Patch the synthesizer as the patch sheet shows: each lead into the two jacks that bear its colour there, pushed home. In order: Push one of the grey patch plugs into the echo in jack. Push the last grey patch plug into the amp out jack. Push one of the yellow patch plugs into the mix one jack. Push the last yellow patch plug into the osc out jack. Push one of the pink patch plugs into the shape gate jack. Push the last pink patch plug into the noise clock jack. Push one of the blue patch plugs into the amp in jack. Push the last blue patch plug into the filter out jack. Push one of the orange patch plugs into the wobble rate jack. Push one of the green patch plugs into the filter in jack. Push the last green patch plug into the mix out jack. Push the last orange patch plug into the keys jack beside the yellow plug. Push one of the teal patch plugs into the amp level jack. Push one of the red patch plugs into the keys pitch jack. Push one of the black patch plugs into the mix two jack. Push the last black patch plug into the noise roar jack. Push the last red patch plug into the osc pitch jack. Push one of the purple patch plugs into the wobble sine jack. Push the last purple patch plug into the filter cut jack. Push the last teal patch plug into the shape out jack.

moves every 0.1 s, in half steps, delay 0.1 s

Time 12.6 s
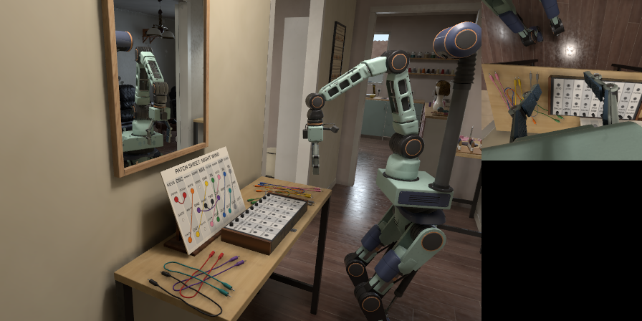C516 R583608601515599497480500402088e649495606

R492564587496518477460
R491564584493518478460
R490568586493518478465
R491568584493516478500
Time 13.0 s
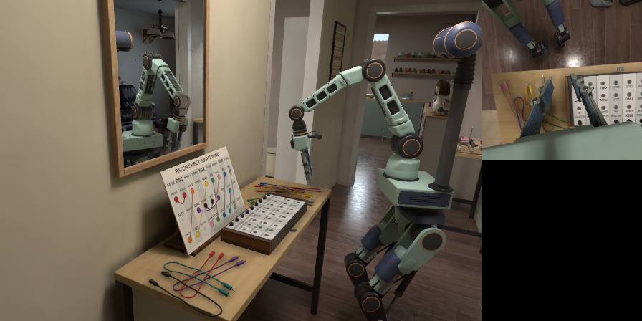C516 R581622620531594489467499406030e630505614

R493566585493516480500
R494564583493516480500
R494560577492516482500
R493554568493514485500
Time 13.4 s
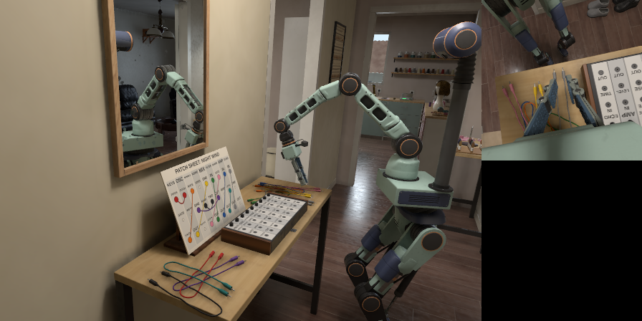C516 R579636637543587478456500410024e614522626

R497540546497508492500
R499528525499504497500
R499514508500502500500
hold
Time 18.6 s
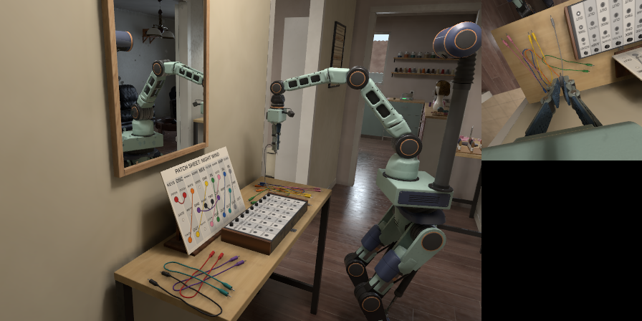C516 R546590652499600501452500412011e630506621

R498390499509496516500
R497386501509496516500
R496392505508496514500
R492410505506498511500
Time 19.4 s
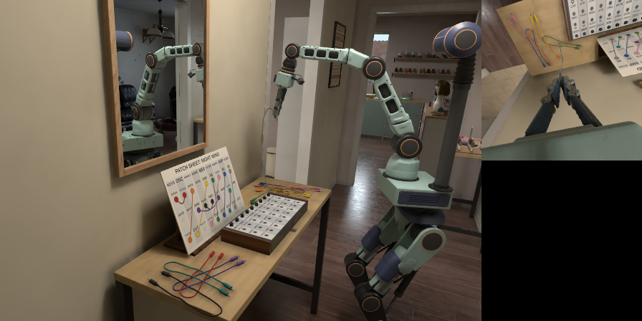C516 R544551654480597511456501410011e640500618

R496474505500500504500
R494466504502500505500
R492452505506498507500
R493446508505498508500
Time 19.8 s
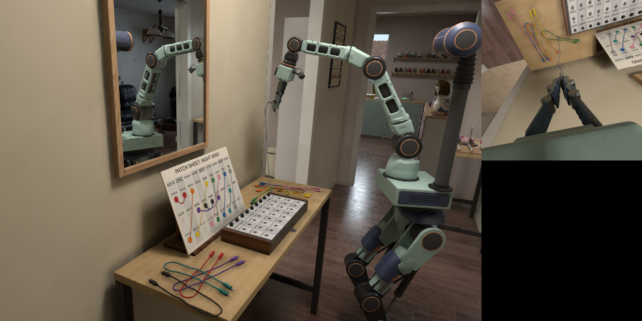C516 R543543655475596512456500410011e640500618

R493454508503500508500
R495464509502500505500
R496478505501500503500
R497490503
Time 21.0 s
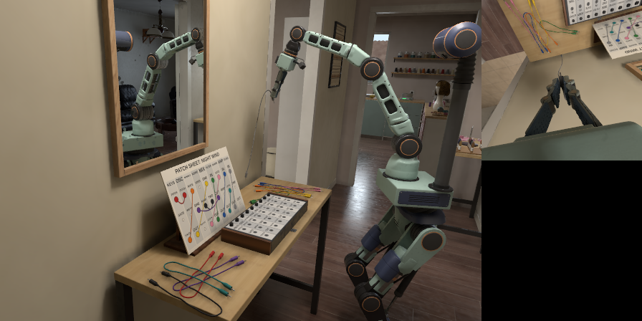C516 R541533657471594515456500410011e638501620

hold
hold
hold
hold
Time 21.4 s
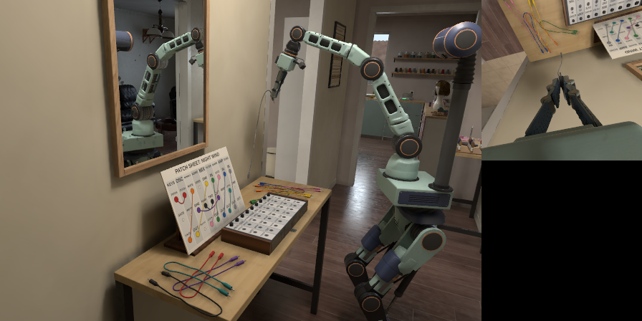C516 R541533657471594515456500410011e638501620

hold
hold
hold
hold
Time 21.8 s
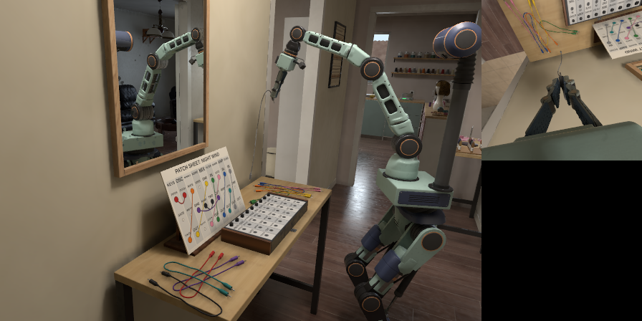C516 R541533657471594515456500410011e638501620

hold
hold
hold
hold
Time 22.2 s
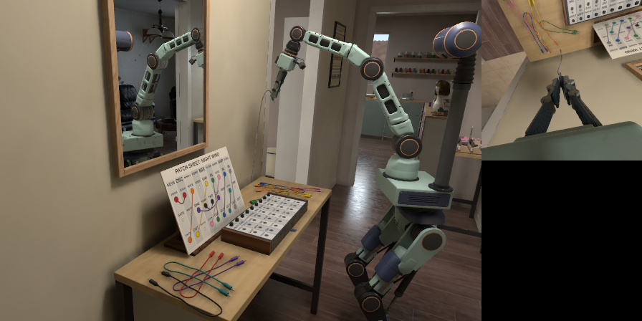C516 R541533657471594515456500410011e638501620

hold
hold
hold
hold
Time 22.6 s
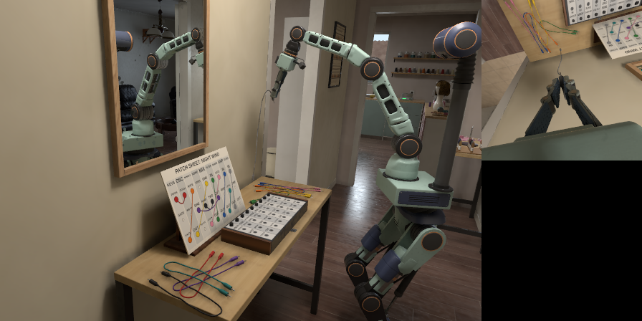C516 R541533657471594515456500410011e638501620

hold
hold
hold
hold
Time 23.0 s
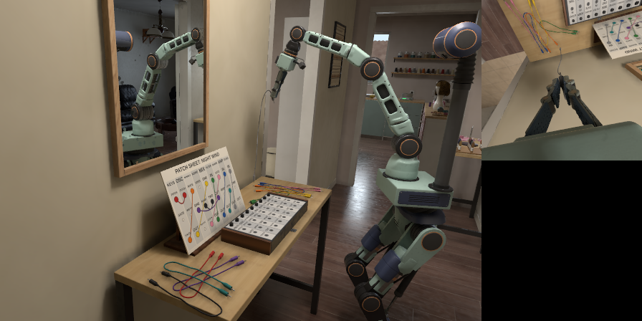C516 R541533657471594515456500410011e638501620

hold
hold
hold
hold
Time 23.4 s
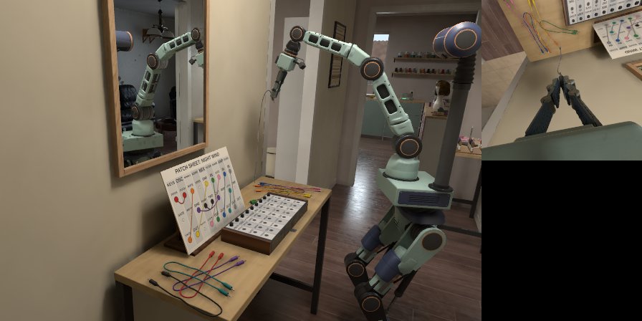C516 R541533657471594515456500410011e638501620

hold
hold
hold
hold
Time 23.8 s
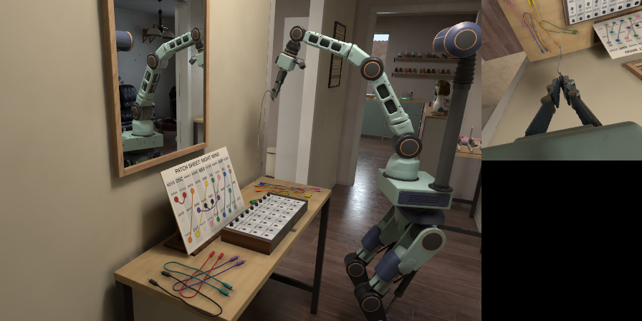C516 R541533657471594515456500410011e638501620

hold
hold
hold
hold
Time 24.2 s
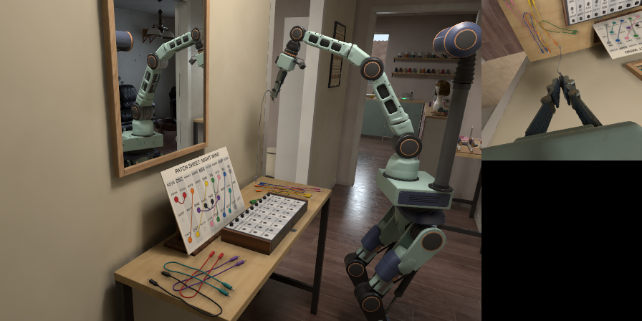C516 R541533657471594515456500410011e638501620

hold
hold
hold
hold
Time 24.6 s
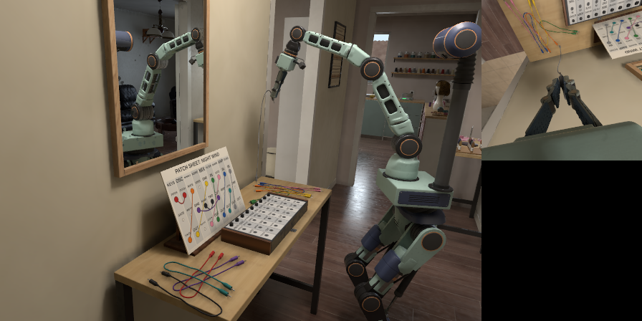C516 R541533657471594515456500410011e638501620

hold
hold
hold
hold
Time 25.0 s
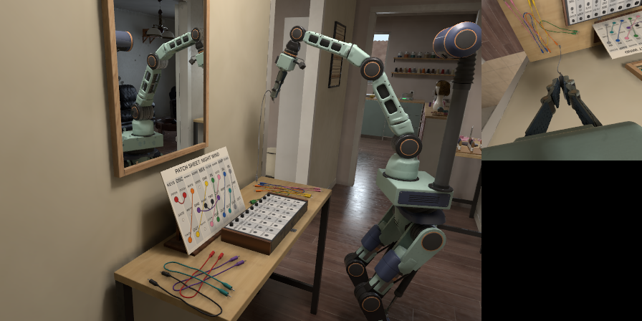C516 R541533657471594515456500410011e638501620

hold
R503502508
R507504515501502503500
R513506528
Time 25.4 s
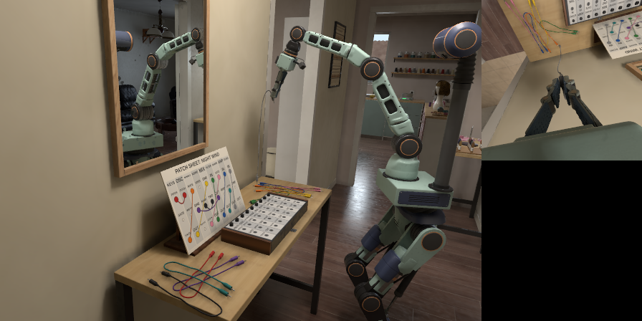C516 R541534658470594515456500410011e639500620

R517506541501504503500
R518510548501506503500
R520512548501506503500
R524514554501506503500
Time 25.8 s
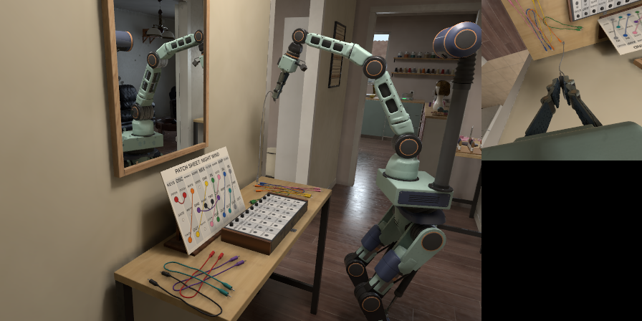C516 R545536667469594516453500412011e643498621

R529516565503506503500
R533520577503508503500
R535524582503508503500
R534528579501508503500
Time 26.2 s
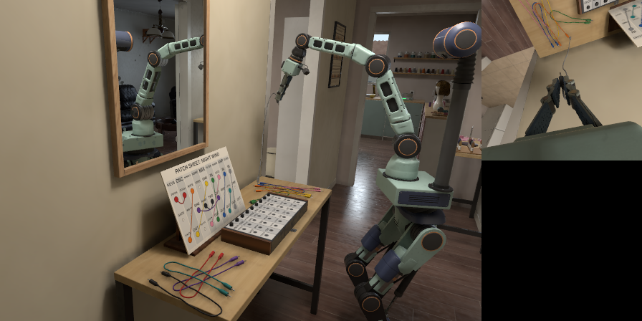C516 R551539682468593519449500414011e647497624

R534528573501508503500
R531528563504506501500
R526528555504506501500
R524528550
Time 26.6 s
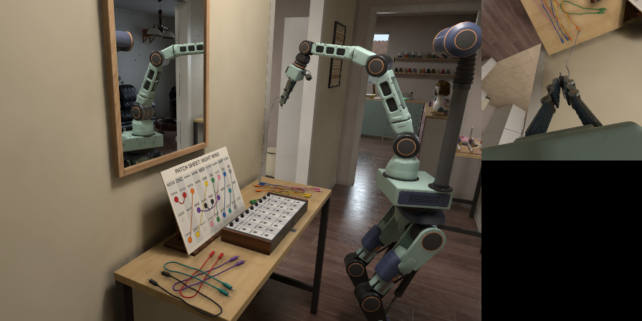C516 R558546697467592522445500417011e649497628

R522528543501504503500
R518524532
R513516522500502500500
R509514516
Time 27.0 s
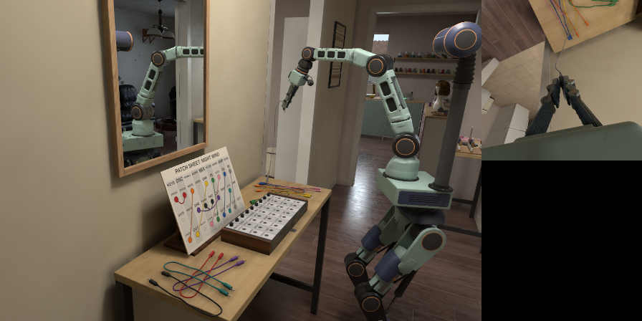C516 R562551705467591523442500418011e650497630

R506514511500502500500
R505512504
R503516497
R502530490
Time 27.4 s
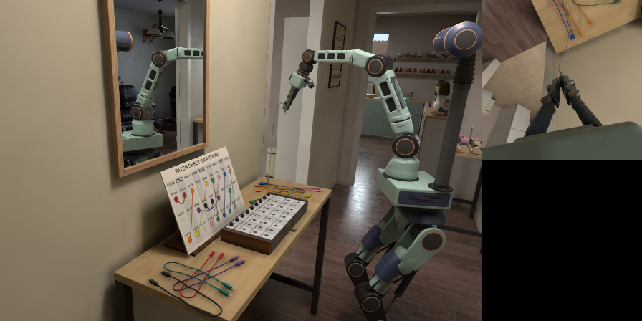C516 R564554707467591524442500419011e650497630

R503550482500498500500
R502568467501496498500
R500582451499496497500
R495584440498496499500
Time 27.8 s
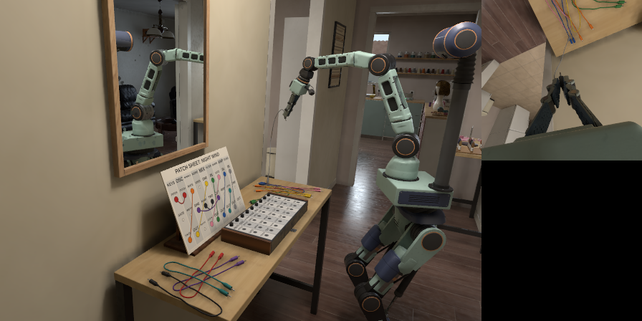C516 R564567702467592523443500418011e652495626

R493580433500496500500
R491578424500496500500
R488572420501496503500
R488568420501496503500
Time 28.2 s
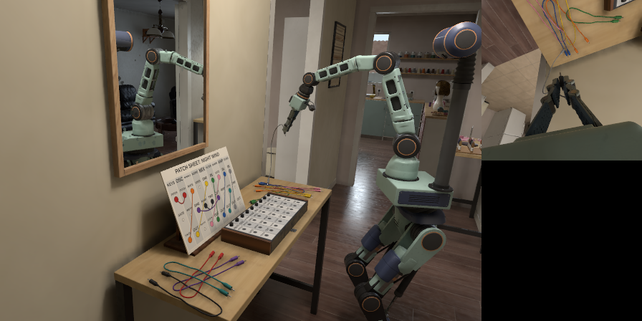C516 R563584686466591522445500416011e654494621

R487566416502496505500
R486560413503498508500
R485558411503498508500
R486556409503498508500
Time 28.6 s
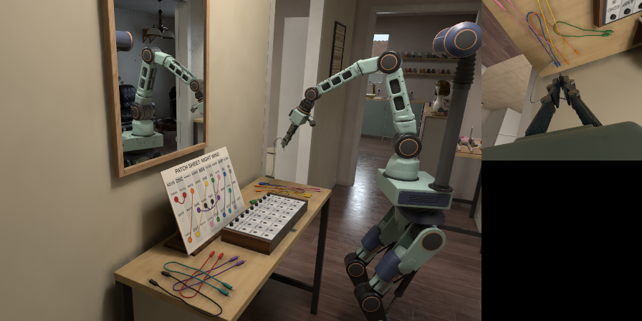C516 R560598668462589524447500415011e655493616

R486556407503498508500
R486552409504498506500
R486552407504500506500
R486550407505500508500
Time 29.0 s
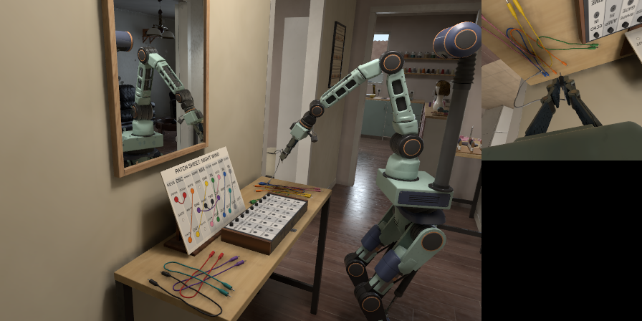C516 R557610648457586527448500415011e651494607

R489544412505502510500
R488542414505502510500
R487542411505504508500
R488542418505504508500
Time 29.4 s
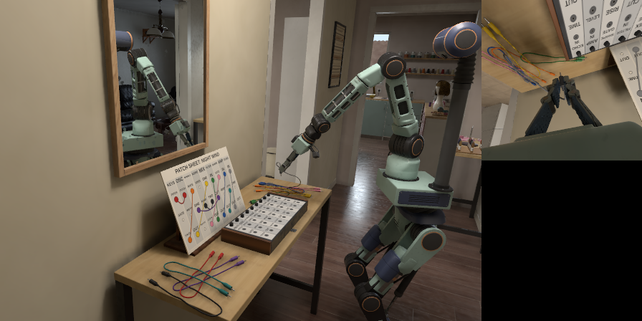C516 R555620629451582531447500415011e645500584

R491546434505502508500
R496552455
R498554478501500503500
R498548493
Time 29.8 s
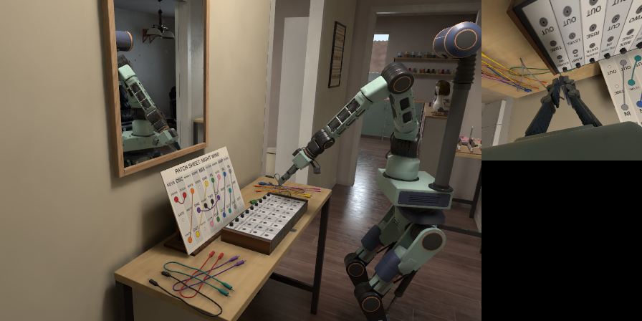C516 R553631617448578534445500416011e641512564

R499534497
R500518500
hold
hold
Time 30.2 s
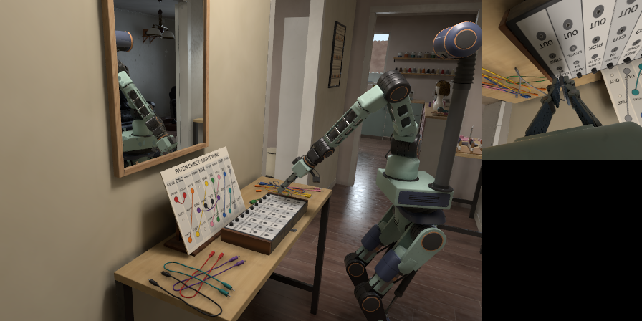C516 R553637617448578534445500416011e638516562

hold
R503506497499500497500
R504510495497500497500
R501512496
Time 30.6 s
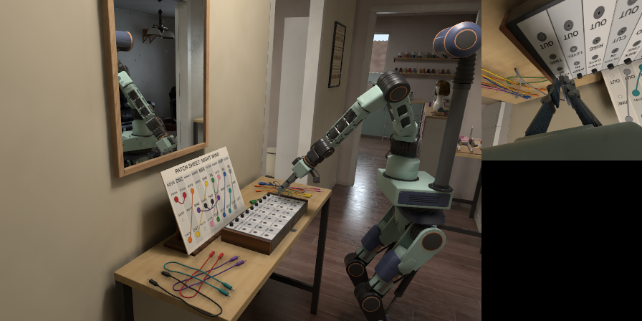C516 R553638616449579534445500416011e637515563

R501512498
R500516500
R502518501
hold
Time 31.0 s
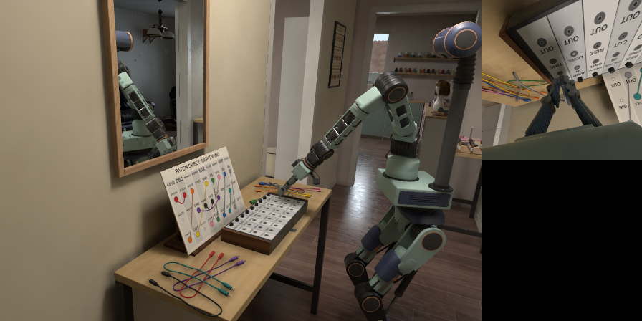C516 R553641616449579533445500416011e635518562

hold
hold
R501514498
R501522498
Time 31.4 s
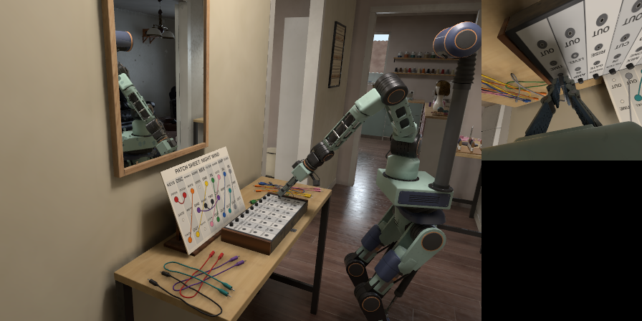C516 R553641616448579534445499417011e635518561

R501528498
R503532499
R503532499
hold
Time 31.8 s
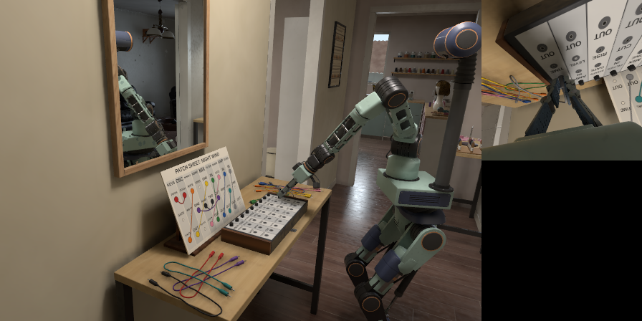C516 R554644616448578534445499417011e634521558

hold
R501506498499500497500
R501498498498500499500
hold
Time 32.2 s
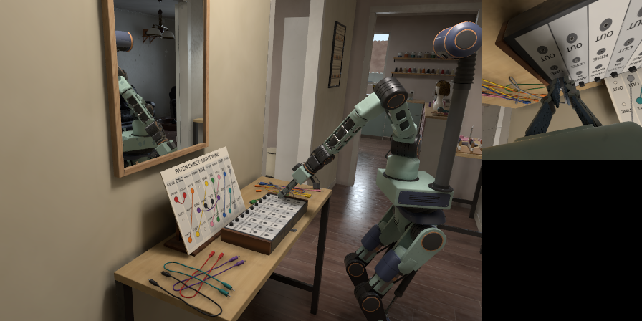C516 R554644616448578534445499417011e634521559

R501496498500500500500
hold
hold
R501496498500500500510
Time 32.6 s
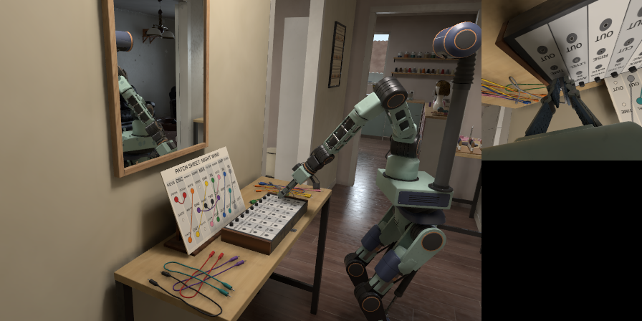C516 R554644616448578534445500417011e634521559

R501496498500500500508
hold
hold
hold
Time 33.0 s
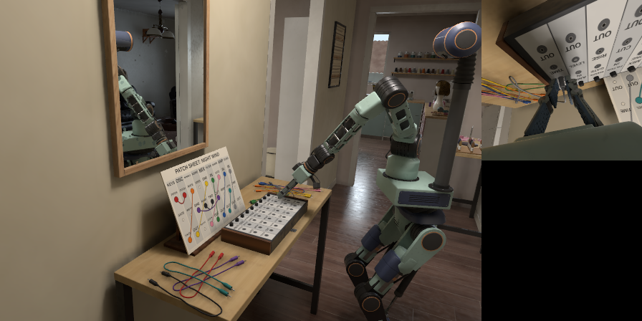C516 R554643616448578534445500417019e635521559

hold
R501486503500500500505
R501466503
R501438503498498499500
R503418503499496497500
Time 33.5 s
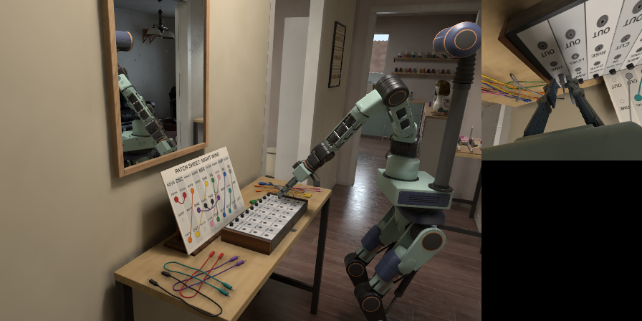C516 R554638616448578534445500416024e639514563

R510420512498490495500
R517436522495482490500
R517456528494480489500
R513468528495480490500
